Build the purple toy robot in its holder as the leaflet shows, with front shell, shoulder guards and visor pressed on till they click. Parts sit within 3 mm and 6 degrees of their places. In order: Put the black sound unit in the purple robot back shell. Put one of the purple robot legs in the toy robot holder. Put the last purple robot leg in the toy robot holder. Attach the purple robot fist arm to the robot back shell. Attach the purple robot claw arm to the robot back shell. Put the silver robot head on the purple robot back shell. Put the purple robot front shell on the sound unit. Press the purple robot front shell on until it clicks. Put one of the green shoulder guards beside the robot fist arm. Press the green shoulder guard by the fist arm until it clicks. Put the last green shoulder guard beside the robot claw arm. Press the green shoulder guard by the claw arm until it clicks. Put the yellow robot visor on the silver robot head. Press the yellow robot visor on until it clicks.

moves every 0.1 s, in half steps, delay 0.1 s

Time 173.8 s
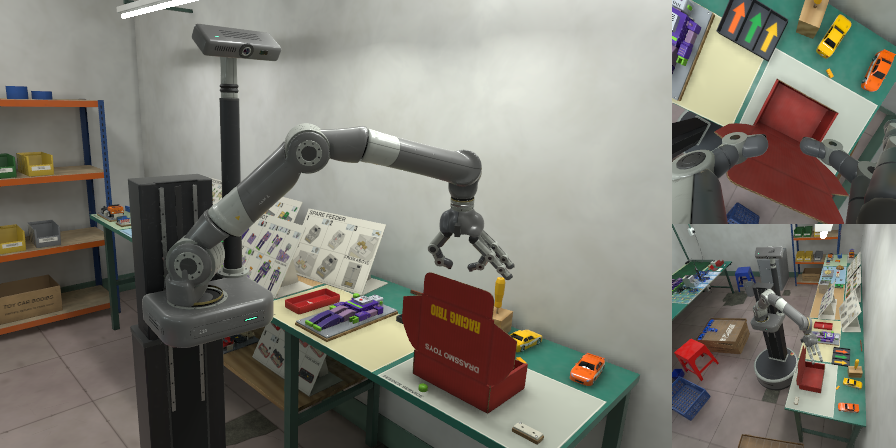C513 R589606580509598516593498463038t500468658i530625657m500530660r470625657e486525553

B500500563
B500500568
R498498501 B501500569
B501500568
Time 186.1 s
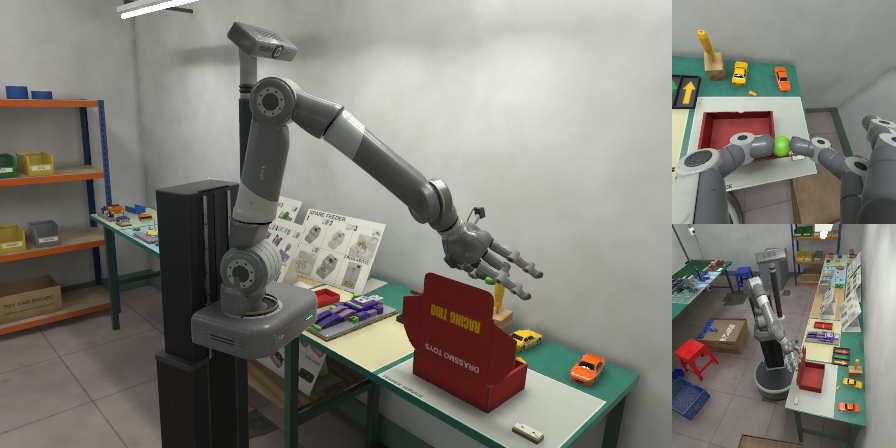C513 R603599538565572525553481417017t500477658i530607670m500516661r470607670e471499536

B541500500
B530500500
B516500500
B504500502
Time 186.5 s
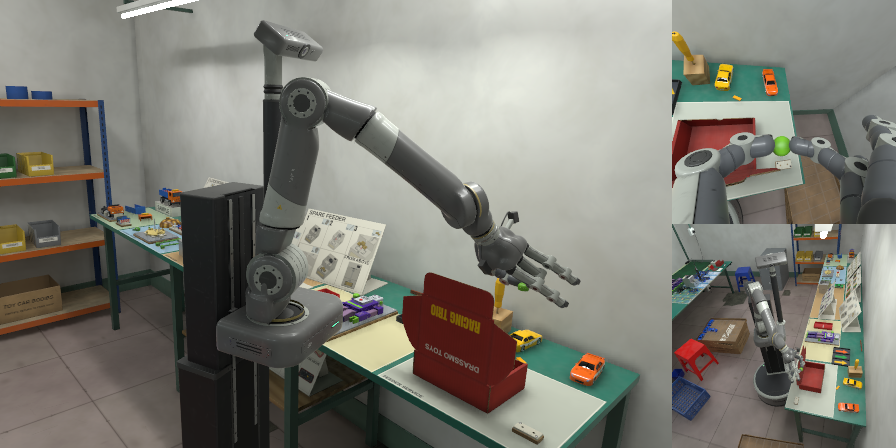C513 R617599530565572525553481417017t500477658i530607669m500516661r470607669e487499528

B499500509
B499500520
R503502501 B500500531
B500500540
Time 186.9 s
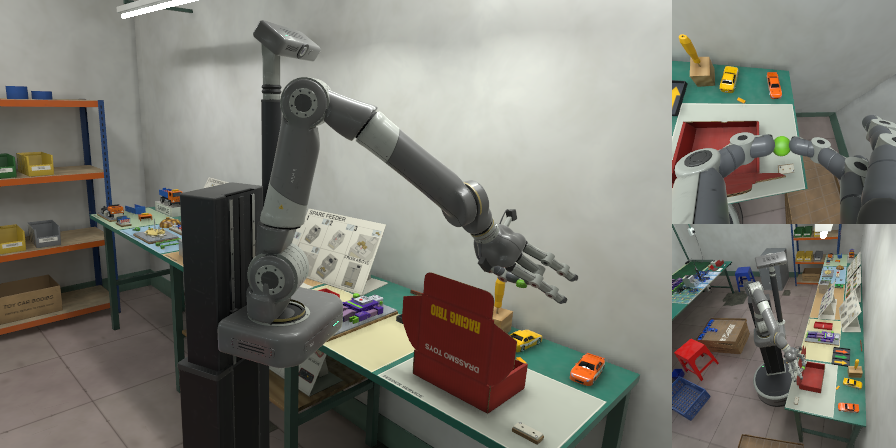C513 R617599537564572528556481419017t500477658i530607669m500516661r470607669e488499528

R499498503 B500500549
R499498502 B500500557
B500500564
B500500569
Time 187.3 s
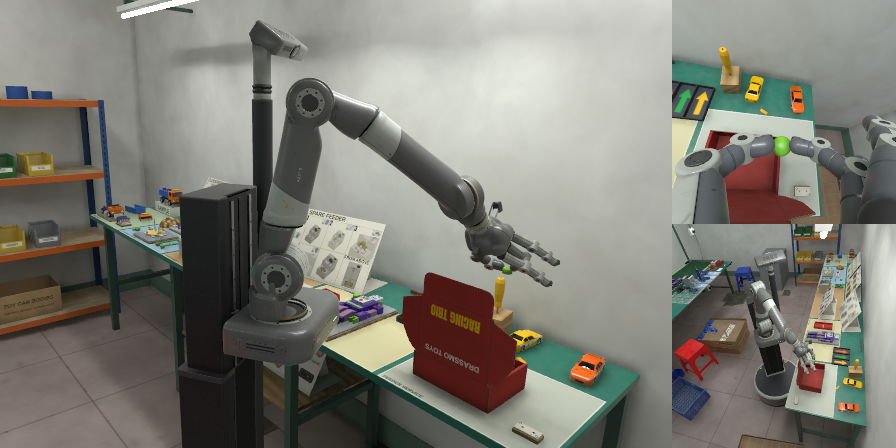C513 R615599562559572537568481429017t500477658i530607669m500516661r470607669e489499533

B500500573
R498500500 B500500576
B500500578
B500500578
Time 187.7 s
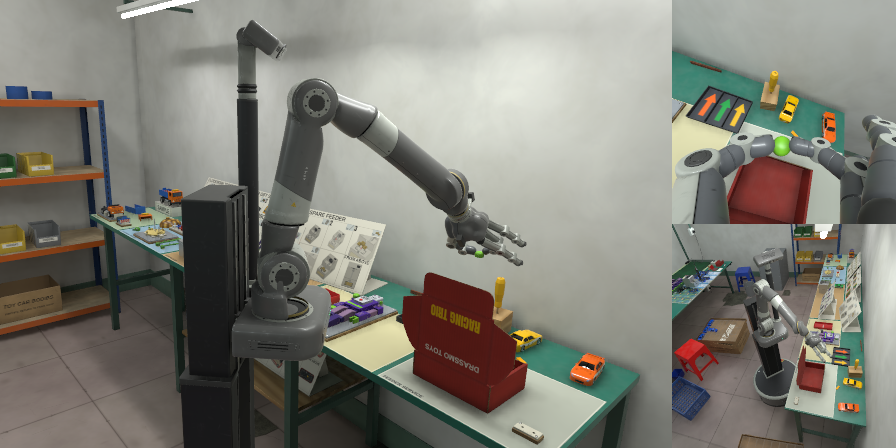C513 R605599597549572549582481447017t500477658i530607669m500516661r470607669e490499539

B500500577
B500500574
B500500571
R500500500502498500500 B500500565
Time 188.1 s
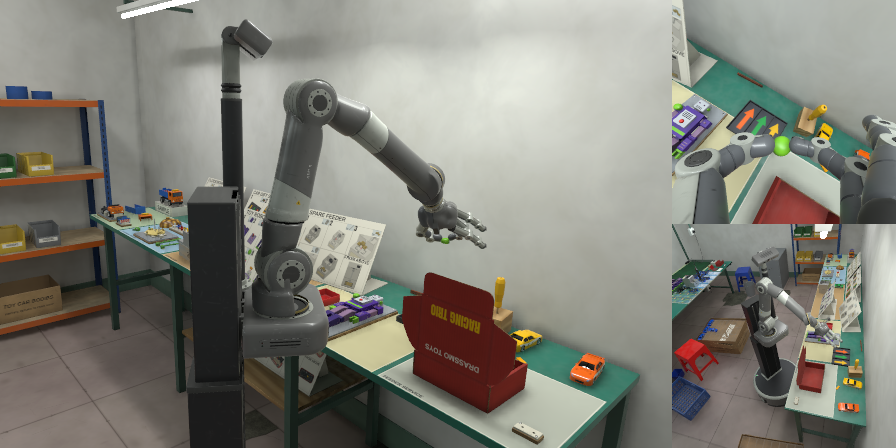C513 R587599630536572559593481467017t500477658i530607669m500516661r470607669e488499547

B500500558
Rm500494496 B500500551
R501498498m500495497 B500500543
R501498498 B500500533
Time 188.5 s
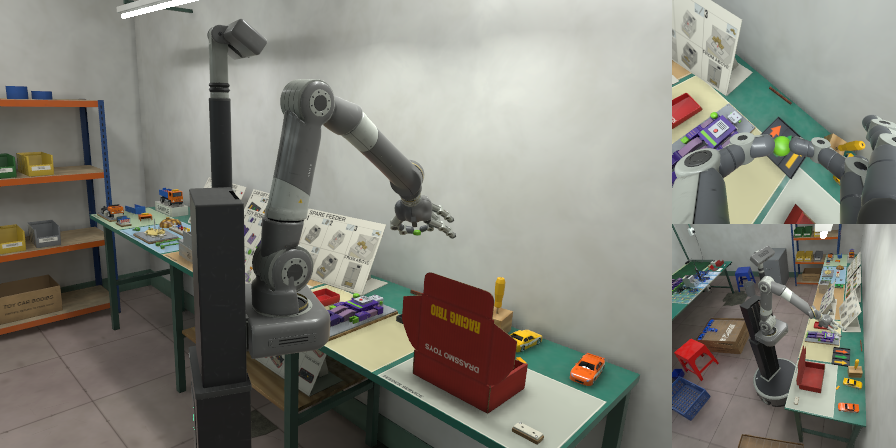C513 R569599651524572565597481484017t500477658i530607669m500516660r470607669e486499552

R504500497 B500500522
R504500497 B500500512
hold
hold
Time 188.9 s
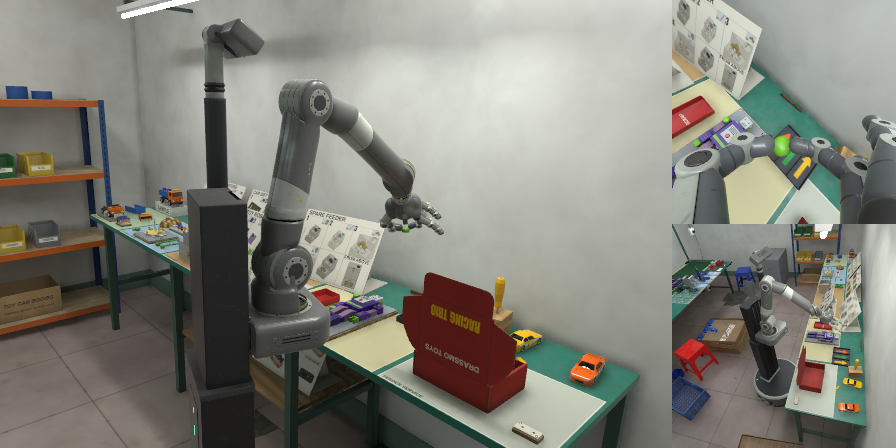C513 R563599657521572567598481490017t500477658i530607669m500516660r470607669e485499554

hold
R499500502500496500500 B500500500
R495504504500490500500
R488532509500482500500
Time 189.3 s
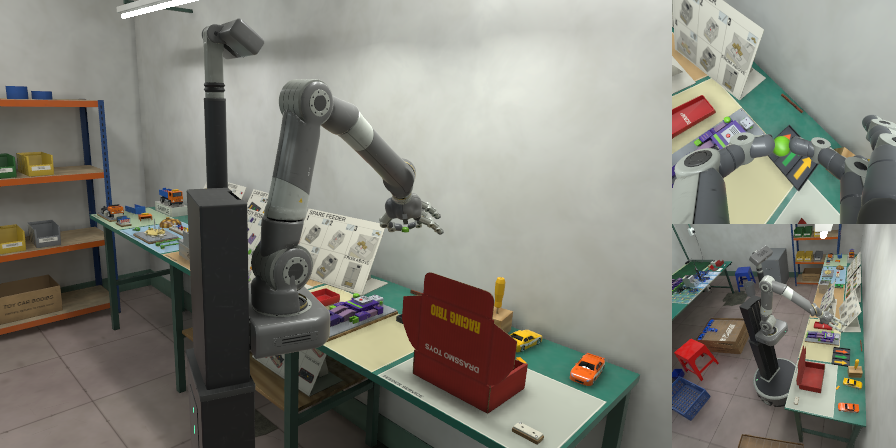C513 R563599657519572567598481492017t500477658i530607669m500516660r470607669e485499554

R480564516500474500500
R477586521500472500500
R475596520500474500500t500503499i500498502m500494497r500498502
R472600521500476500500t500504499i500496503m500493496r500496503
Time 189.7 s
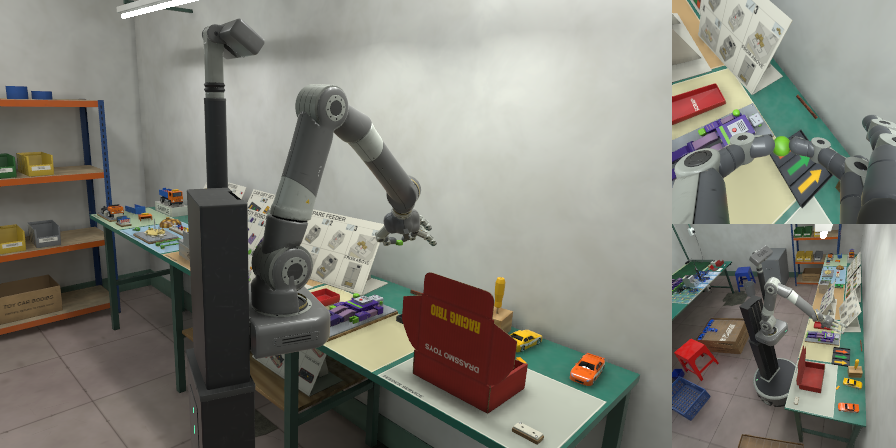C513 R558614661506572569598481511017t500477658i530607669m500516660r470607669e494502560

R472600521500478500500i500494504m500492496r500494503
R472600521502478501500t500505498i500492504m500491495r500492504
R472600521502476501500r500493504
R475600520500476500500i500495503r500495503
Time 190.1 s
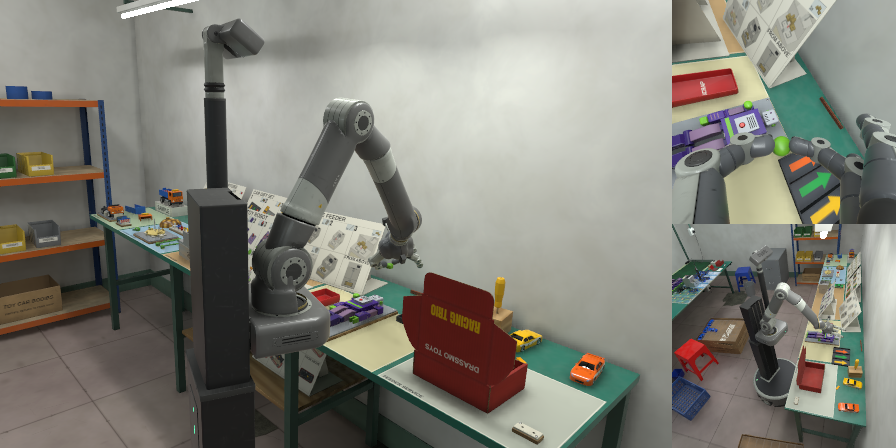C513 R551636666493572569594481528016t500477658i530600674m500516660r470600673e511509569

R475598520500476500500i500496502r500496502
R477594517501476498500
R480586516501478498500
R487562511500484500500
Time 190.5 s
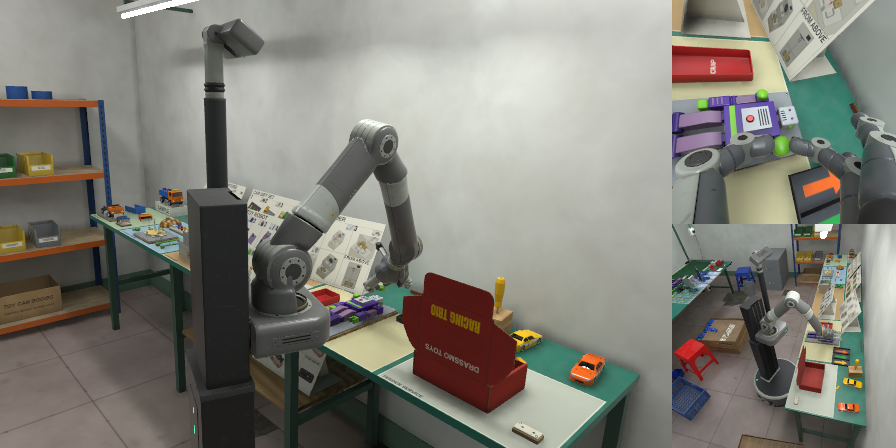C513 R546658670481572567587481546016t500477658i530595676m500516660r470595676e527523579

R495536504500490500500
R498516499500494500500
Rt500504498m500493496
Rt500502499i500503498m500495497r500503498
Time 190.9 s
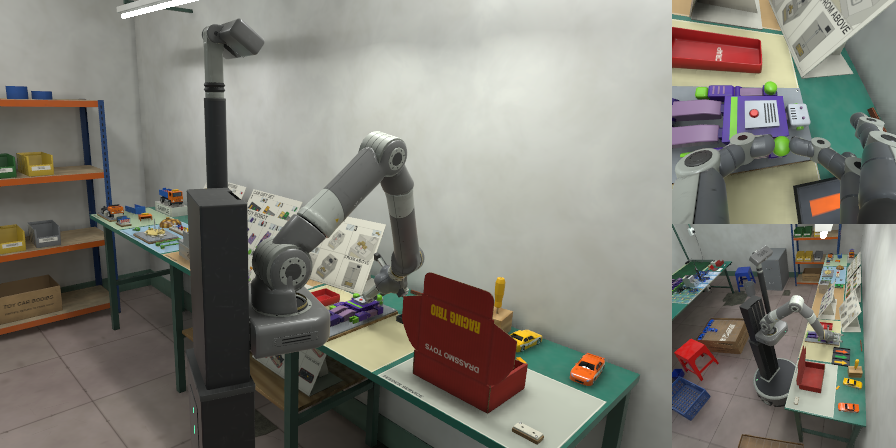C513 R544665671475571566583481552016t500477658i530595676m500516660r470595676e534531583

Ri500507496r500507497
Ri500509496r500509496
Ri500508496r500508496
hold
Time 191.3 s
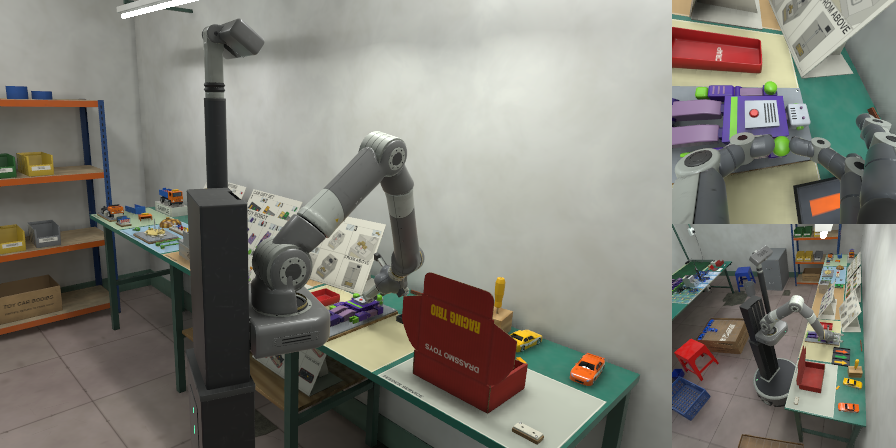C513 R544665671476572565583481552017t500477658i530603672m500516660r470602673e534531583

Ri500503498r500503498
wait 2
R502502501
R501506503
R500512500
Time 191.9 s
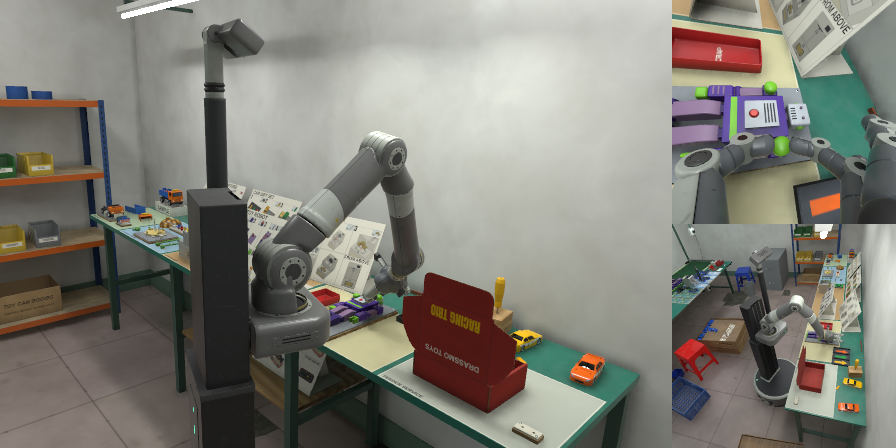C513 R545665671476572565583481552017t500477658i530606670m500516660r470606670e534531583

R500514500
R500514500
R500516500
R500516500
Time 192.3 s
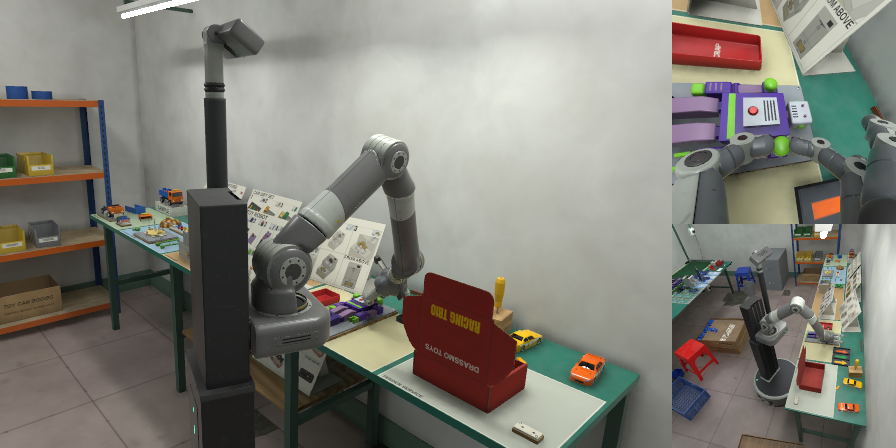C513 R545668671475572565583481552017t500477658i530606670m500516660r470606670e536533584

R501514498
R501510498
R500508500
hold
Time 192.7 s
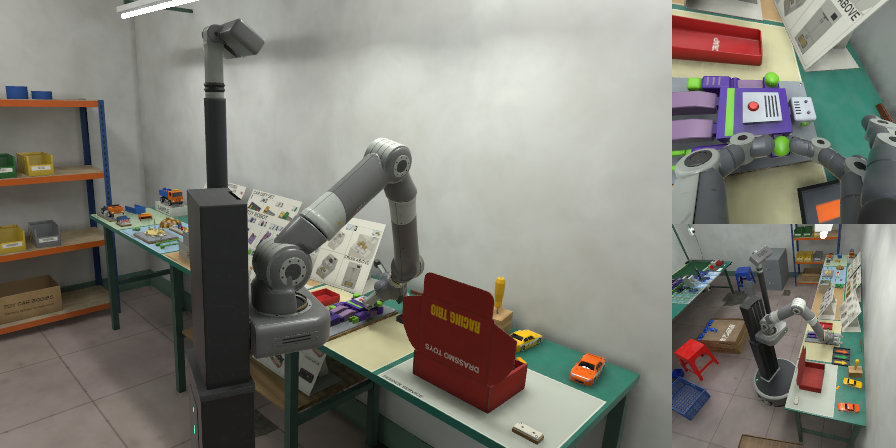C513 R545671671475572565583481552017t500477658i530606670m500516660r470606670e538535584

hold
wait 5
Rt500501500m500498499
Rt500501500m500499500
Rt500498500m500502500
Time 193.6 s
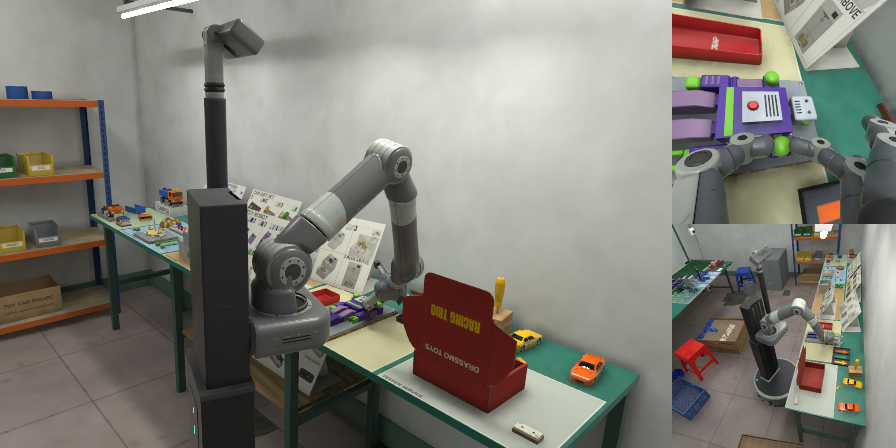C513 R545672671476572565583481552017t500476658i530606670m500516660r470606670e538536584

Rt500497500m500503500
Rt500495500m500504500
Rt500497500i500507496m500506500r500507496
Rt500499500i500512492r500512492
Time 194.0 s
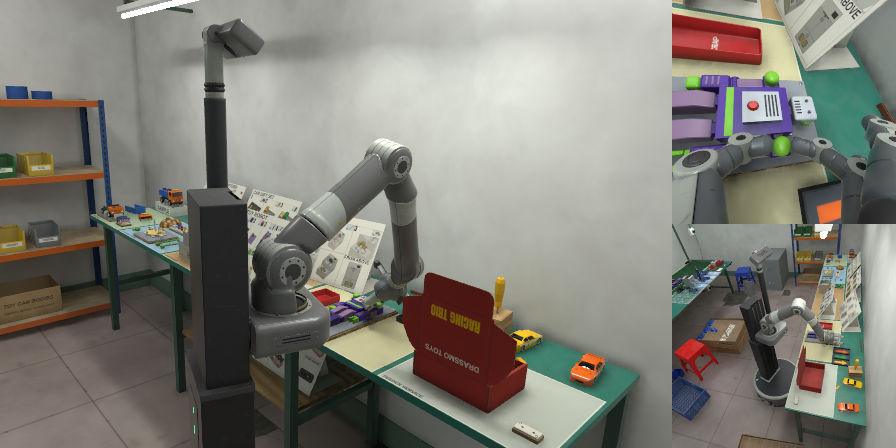C513 R545672671476572565583481552022t500474659i530606670m500519661r470606670e538536584

Rt500501499i500514490r500514490
Ri500511492r500511491
Ri500507494r500508494
R500498500
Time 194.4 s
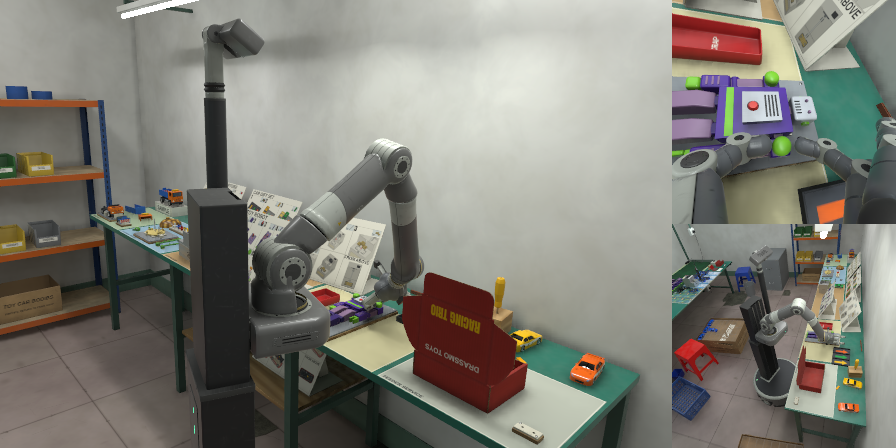C513 R545672671476572565583481552027t500473658i530620661m500523661r470620661e538536584

R500492500i500502498
R500482500r500501499
R500476500i500501499
R498480499i500501499
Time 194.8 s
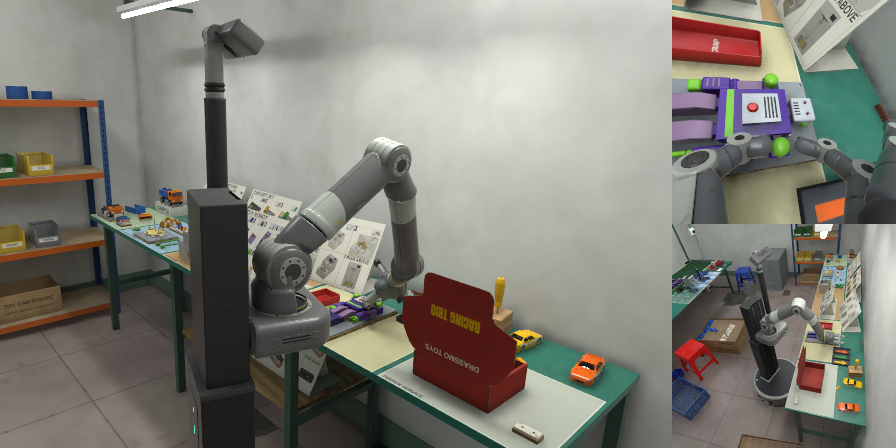C513 R545669671476571566583481552027t500474657i530624658m500523661r470624657e537534584

hold
R500498500
hold
hold
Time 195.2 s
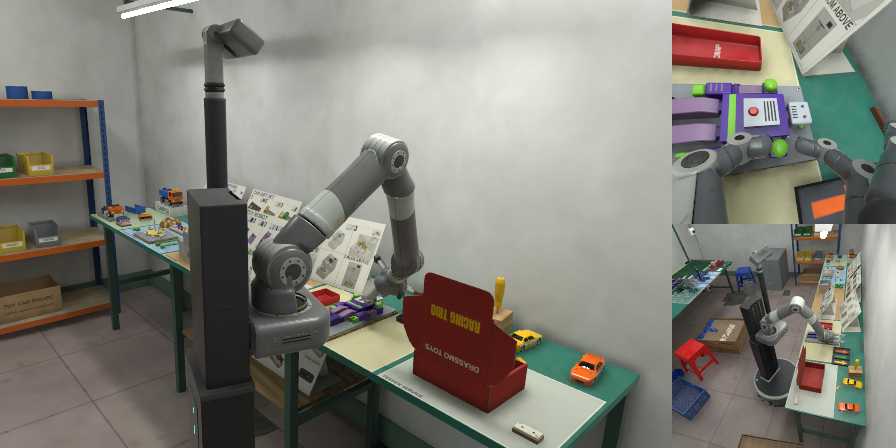C513 R544667671476572565583481552027t500474657i530624657m500523661r470625657e535532583

hold
R500502500489500496500t500505500m500494499
R500504500478502494500
R497504501471504491500
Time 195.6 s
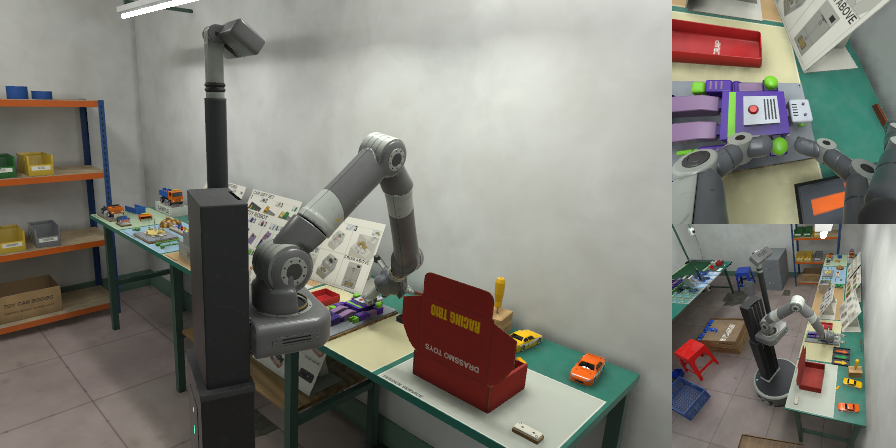C513 R545667671477575561583483553023t500475657i530625657m500521660r470625657e534531585

R500504500467504489500t500503500m500495500
R501504503466504490500t500503500m500495500
R501504503465504489500
R501504503465502489500t500504500m500495500
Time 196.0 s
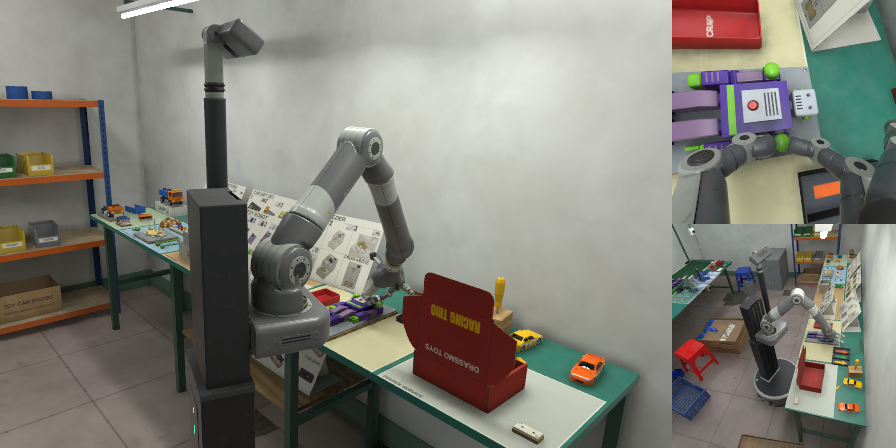C513 R545669671484589543584490553012t500479658i530625657m500515660r470625657e520528596

R499504502466502488500t500504500m500495500
R500506500469504490500t500504500m500495500
R501504503474504490500t500504500m500495500
R502502501483502493500t500505500
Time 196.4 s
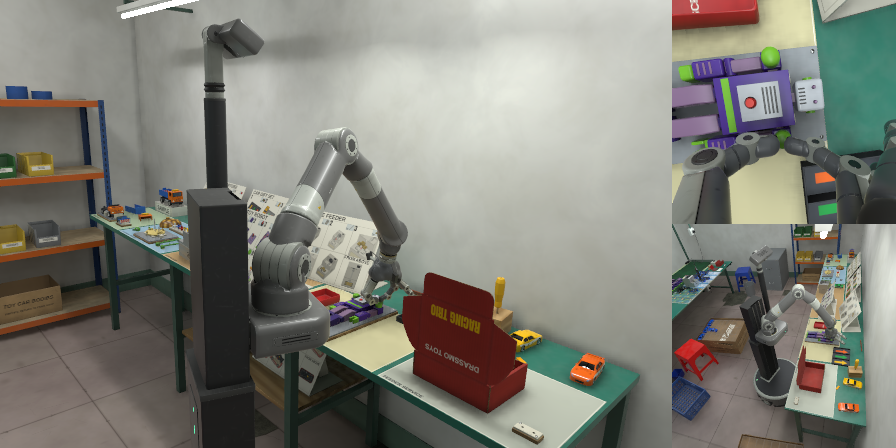C513 R545670671490597523585496553004t500483658i530625657m500510660r470625657e504530608

hold
Rt500505500
Rt500505500
Rt500503498i500499501m500494497r500499501
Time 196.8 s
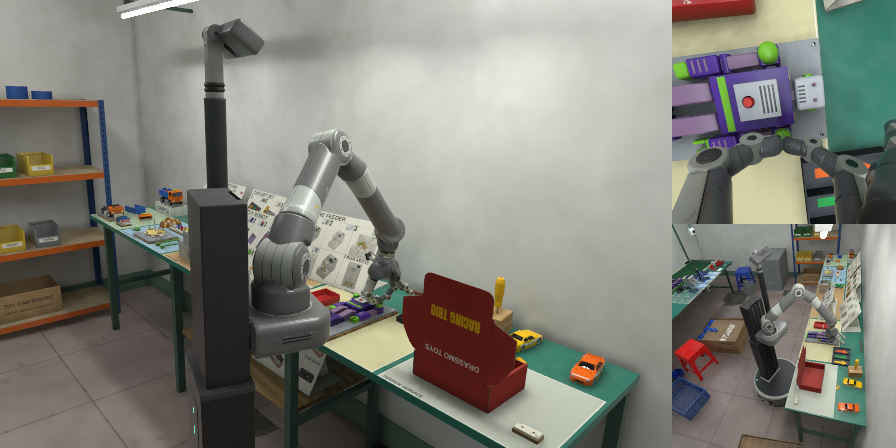C513 R545670670494598516585497552000t500487658i530625657m500508660r470625657e499531612

Rt500509494i500495504m500483490r500494505
Rt500515489i500493506m500474481r500493506
Rt500517488i500492506m500473479r500493506
R500504500499498502500i500492506r500492506
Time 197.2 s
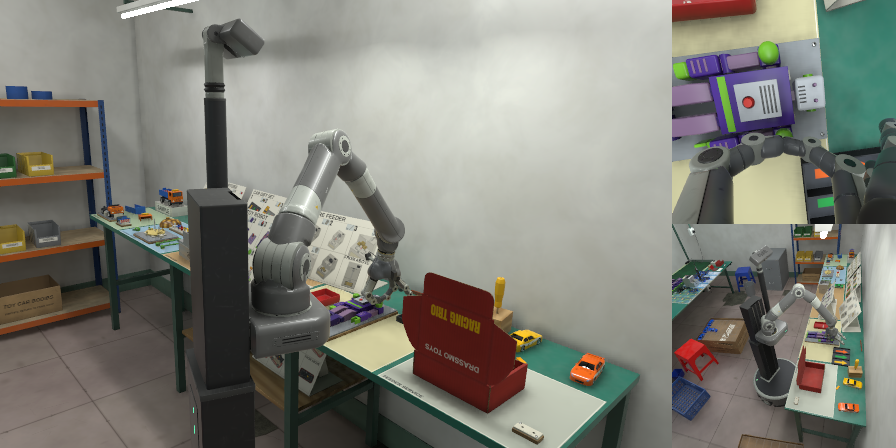C513 R545670671494599516585497553000t500489657i530620661m500506659r470619661e499531612

R500510500i500492506m500474480r500492506
R500514500i500492505r500492506
R499518502i500492505m500474481r500492505
R499522502i500492505r500492505
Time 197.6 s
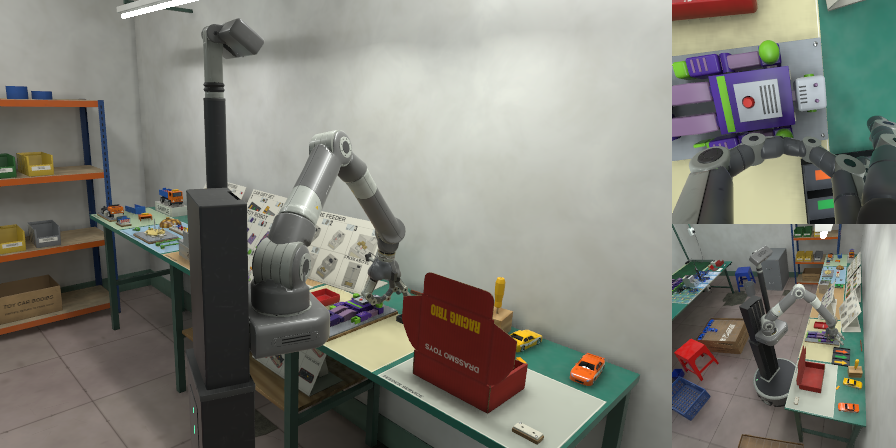C513 R545671671493598516585498553000t500490656i530610668m500506658r470611668e500532613

R497526501i500492505r500493504
R497528501t500516491i500492504m500475483r500493504
R499530502i500491504
R499530502499500502500i500493503r500495502
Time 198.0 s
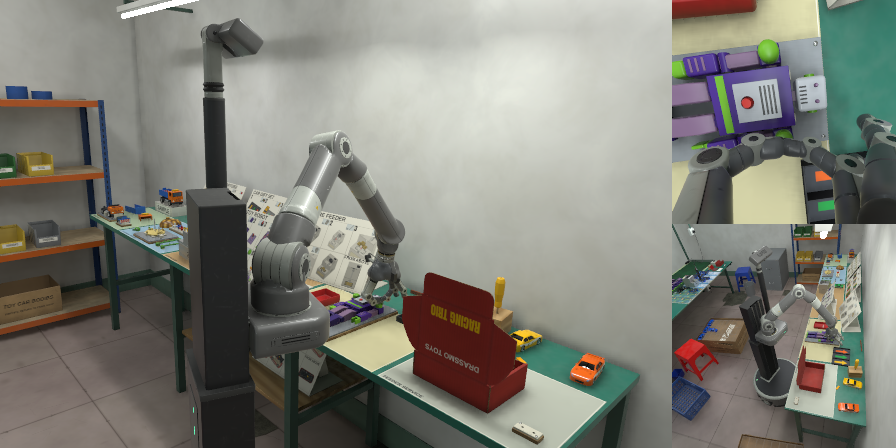C513 R545672671493598516585497553000t500490654i530600673m500506656r470602673e500533613

hold
Rm500475485r500497501
Ri500499501r500496501
R497526501t500515493r500497501
R498516499t500507497i500508497m500486492r500506497
R498504499t500491502i500517491m500507501r500517491
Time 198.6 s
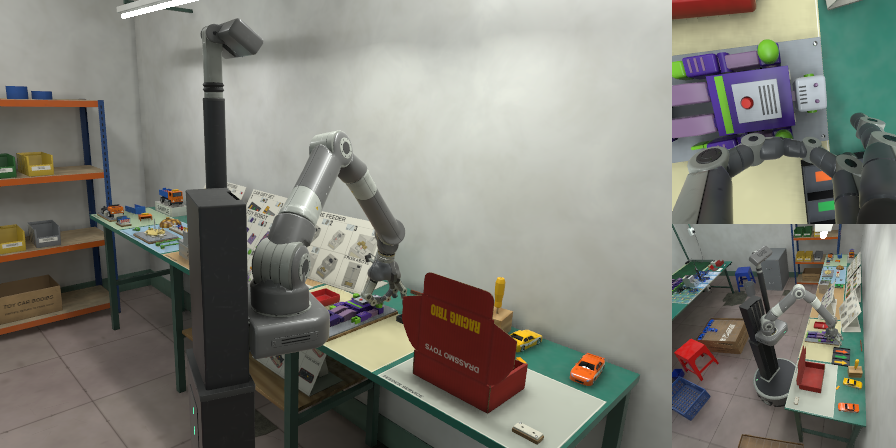C513 R545672671493598516585497553000t500489654i530595676m500505656r470595676e500533613

R500494500t500480504i500525484m500522504r500525485
R500484500t500480504i500521485m500524504r500517489
R500472500i500515489m500518503r500514489
R500468500e486484492
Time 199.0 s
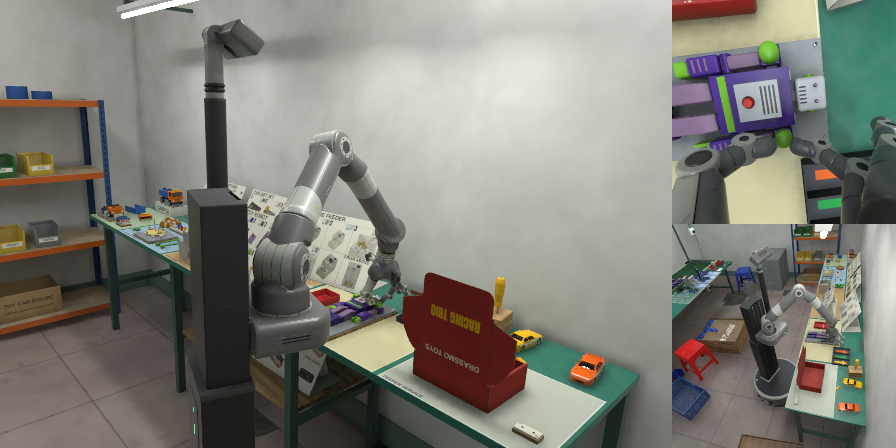C513 R545670671493598516585498553023t500476657i530618663m500522659r470617663e500532612

R500478500t500497500r500506495e489490496
R500492500
hold
hold
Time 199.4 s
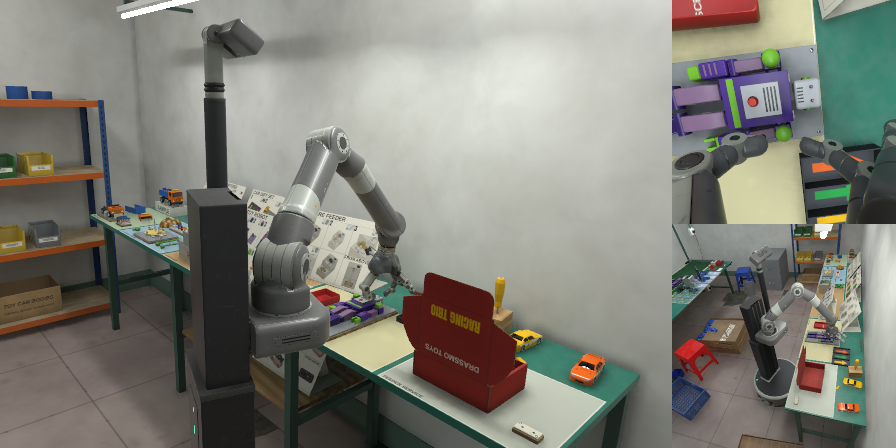C513 R545665671493598516585498553038t500468658i530624657m500529660r470625657e498529611

hold
R496502486500498500500
R493504471500496500500
R490506457500494500500
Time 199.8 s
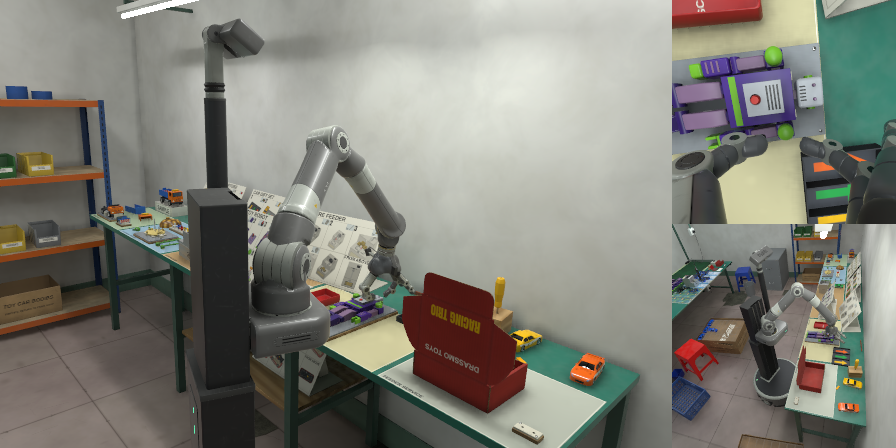C513 R545666670492598516584498554038t500468658i530625657m500529660r470625657e498529610

R486506447500494500500
R485512441500492500500
R485518446500492500500
R491532458500492500500
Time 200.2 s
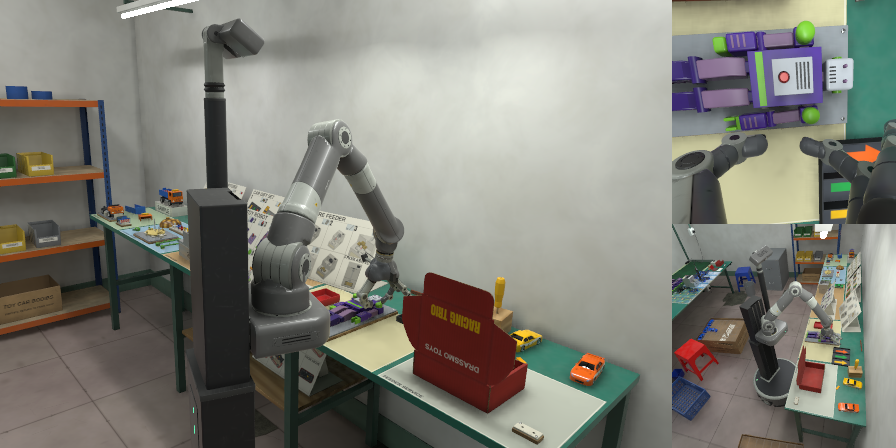C513 R541668657492598515581497559038t500468658i530625657m500529660r470625657e499524605

R494544474500492500500
R498544487499494502500
R497534496499496502500
R495518504
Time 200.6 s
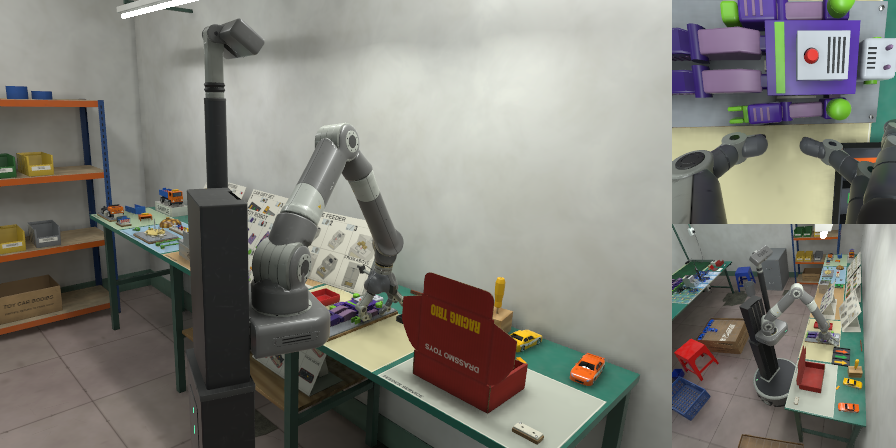C513 R540677652491598515578498563038t500468658i530625657m500529660r470625657e504526605

R492504509
R490500510
R491500509
R494500506
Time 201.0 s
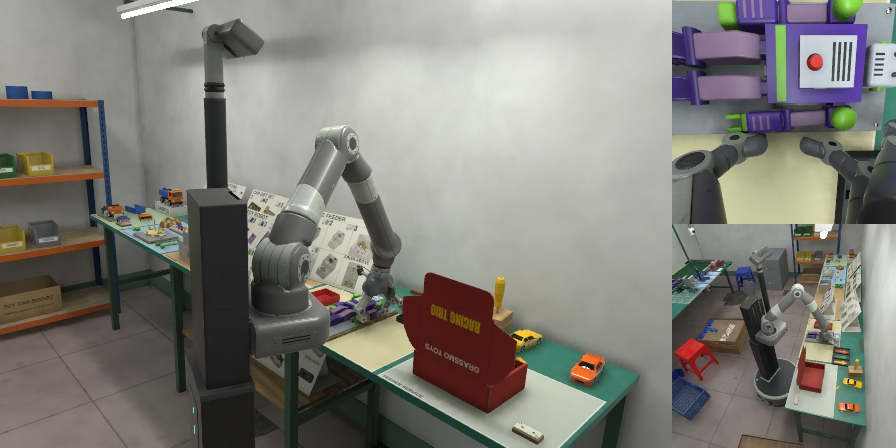C513 R539678654490598515578498563038t500468658i530625657m500529660r470625657e504528607

R497500505
R498500503
hold
R503498495
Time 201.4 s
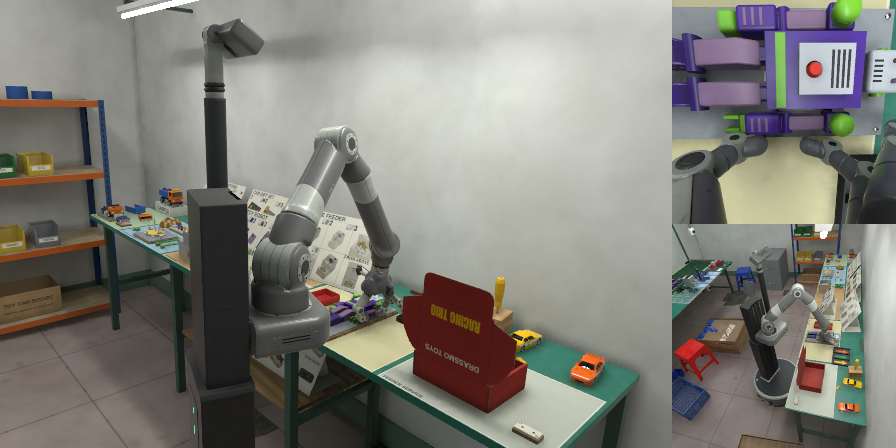C513 R538678655491598515578498563038t500468658i530625657m500529660r470625657e504528607

R508498491
R506490494
R501478498
R498458499e476478486
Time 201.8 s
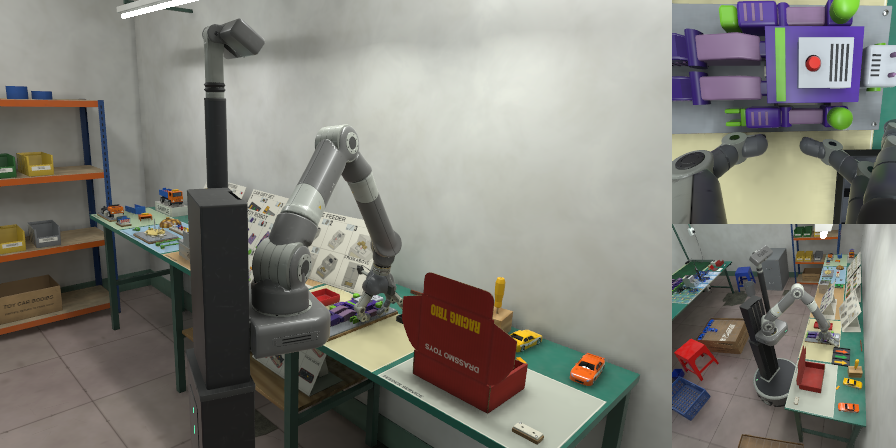C513 R539677654490598515578498563038t500468658i530625657m500529660r470625657e504527606

R500442500e468470480
R500444500
R501456498
R500476500
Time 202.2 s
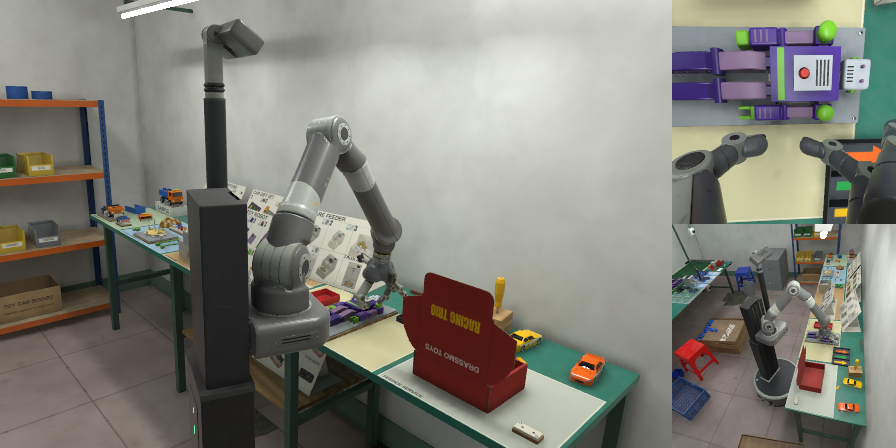C513 R539665654491598515578497563038t500468658i530625657m500529660r470625657e499522602

R500492500
hold
hold
hold
hold
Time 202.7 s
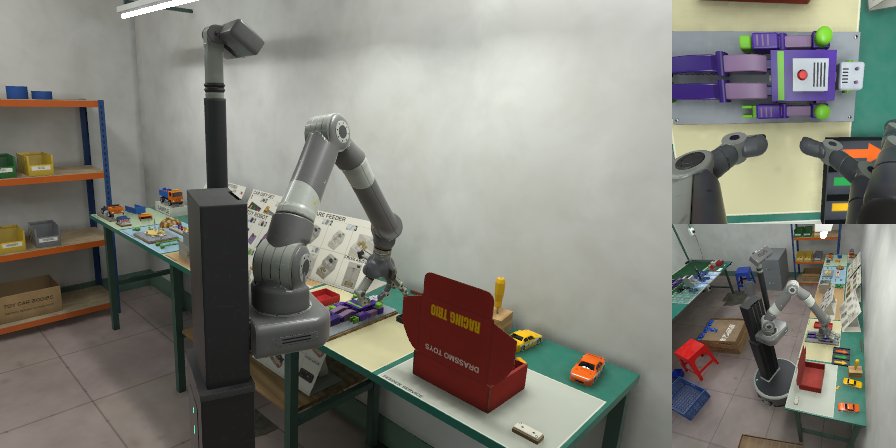C513 R539663654491598515578498563038t500468658i530625657m500529660r470625657e497520600

hold
R503484499t500507500m500495500
R510468494501502498500
R531462481499508497500m500495500
R557464468497512496500t500501499i500499501m500497498r500499501
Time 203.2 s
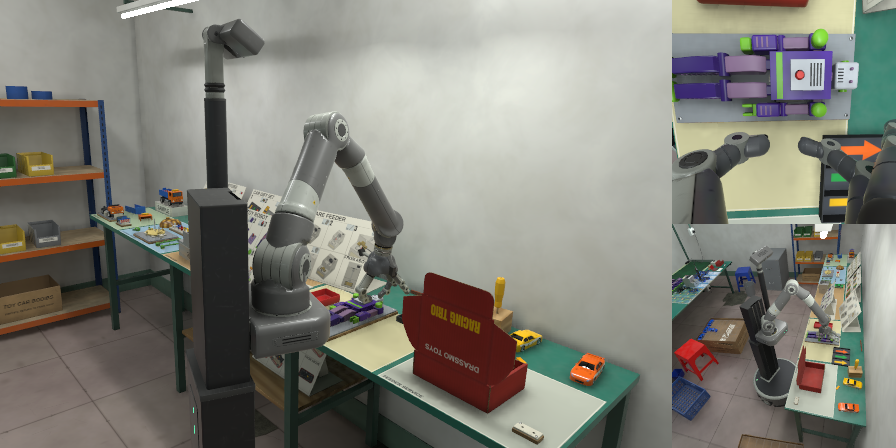C513 R540660653491598515578497563031t500472658i530625657m500526660r470625657e496518598

R578474459496512495500t500505497i500495505m500491495r500495504
R588486453497512496500t500498499i500499500m500498499r500499500
R595494450497510498500t500502499i500498502m500493498r500497503
R596500448497510498500t500498502i500503497m500503503r500503497
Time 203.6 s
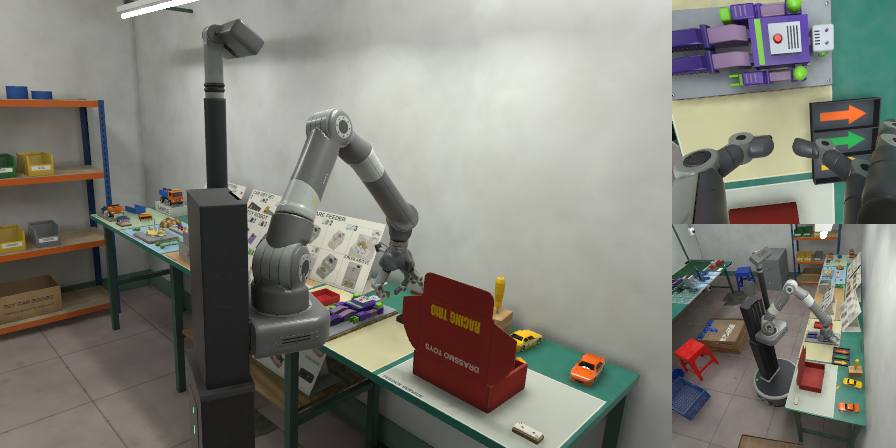C513 R556654645496599514583496555021t500476656i530622660m500520657r470622659e500517595

R595502450497510496500t500500501e536518504
R592502451497510496500i500505496r500501499
R592504451497510496500i500505496r500505496
R596508448497510496500r500505496
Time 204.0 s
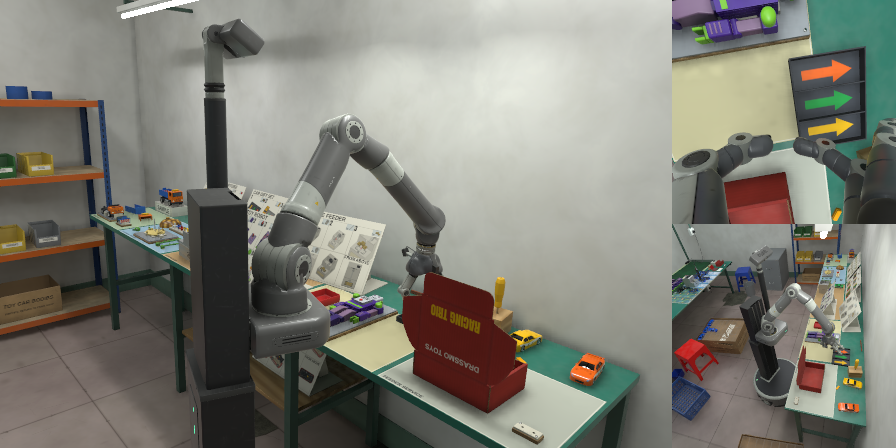C513 R577654634498599512587496549024t500475658i530622660m500522660r470621661e509521595

R596508448497510496500i500501499m500501500r500503497
R593508449497510496500
R592510451498510495500i500501499
R593512449498508495500r500503497
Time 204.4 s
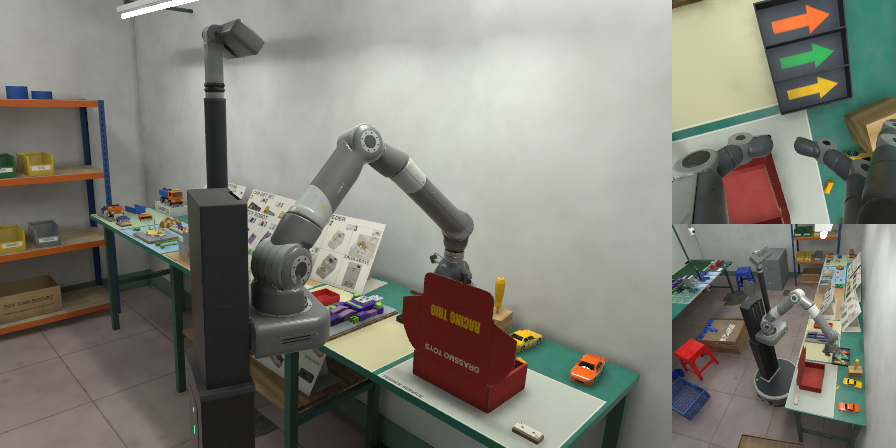C513 R598656622501600510591495542025t500475657i530623658m500523660r470623659e521528595

R593514449496508495500i500502498
R592514451496510495500
R593516453497512496500
R592518451497510496500e556556490
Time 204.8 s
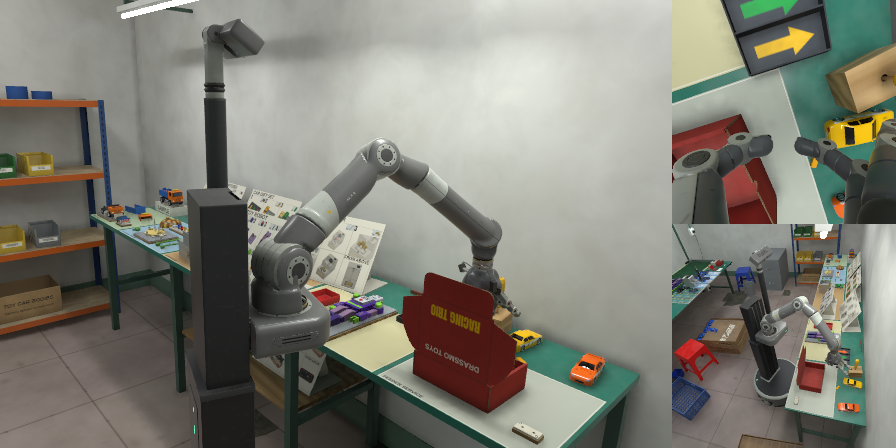C513 R616658612503600507593494537025t500475657i530623658m500523660r470622659e533537593

R592524451497510496500e554562489
R588530453498512495500
R575540460497512494500
R562546468496512495500
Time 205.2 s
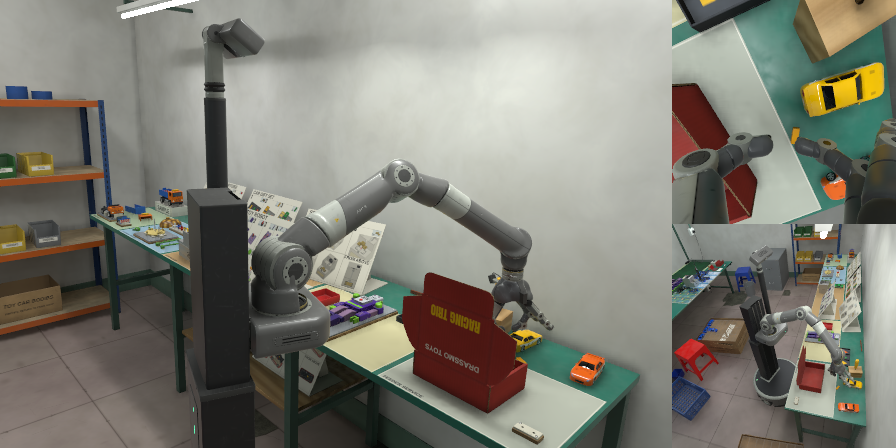C513 R639664600506600504596493528025t500475657i530623659m500523660r470623659e546551590

R535542483
R513532493500502496500
R503516499
hold
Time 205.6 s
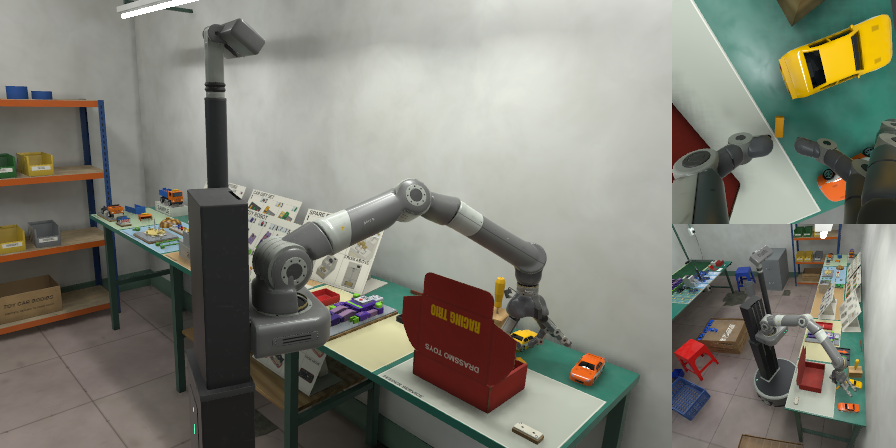C513 R648673596508600502597492523025t500475657i530623659m500523660r470623659e553562588

hold
hold
hold
R497508501499502502500
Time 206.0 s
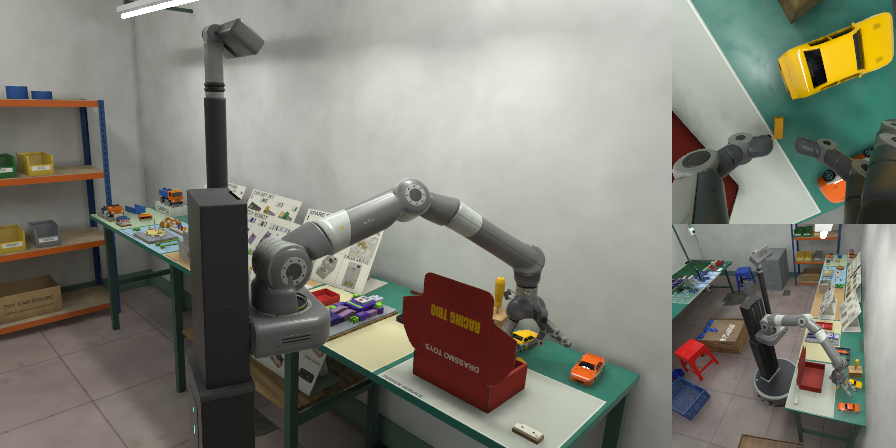C513 R648674596509600502597491523025t500475657i530623659m500523660r470623659e553562588

R496516500
R497522498
R498522499
R500524500
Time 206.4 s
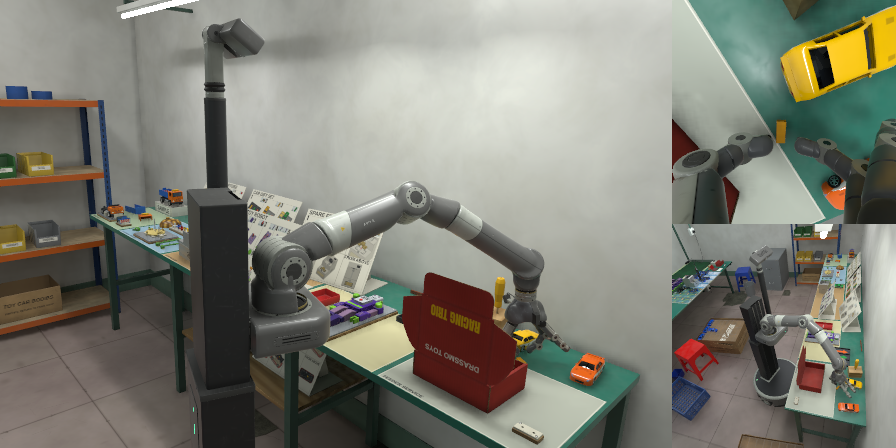C513 R647677596508600502597492522025t500475657i530623659m500523660r470623659e553564588

R500524500
R500520500
R500512500
R500506500
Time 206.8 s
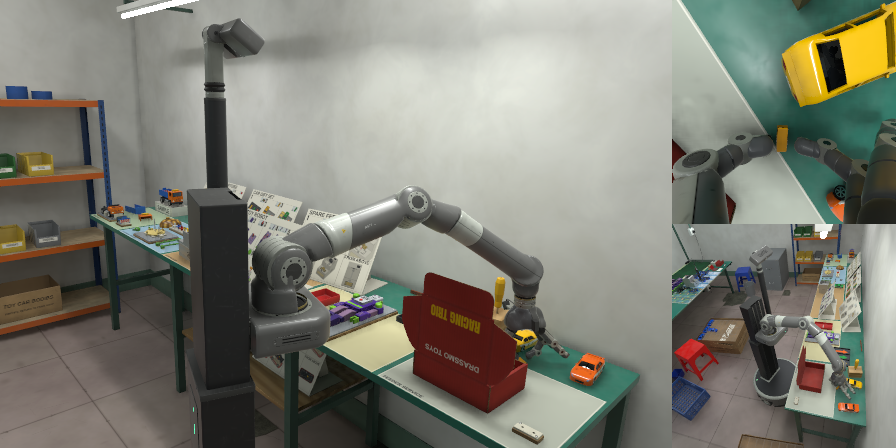C513 R647682596508600502597492522025t500475657i530623659m500523660r470623659e554567588

hold
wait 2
Rt500505500i500502498m500495500r500502498
hold
Rm500495500
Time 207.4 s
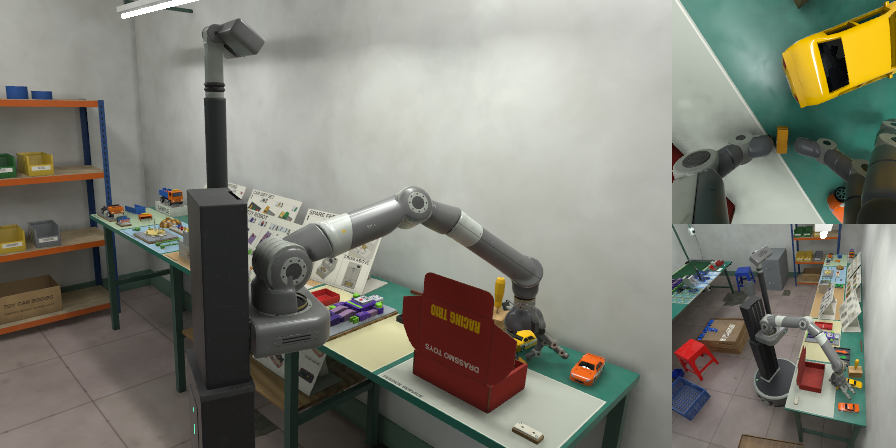C513 R647683596508600502597492522024t500475657i530623659m500522660r470622659e554567588

Rt500503500m500495500
Rt500503500m500495500
Rt500503500m500495500
Rt500504500m500495500
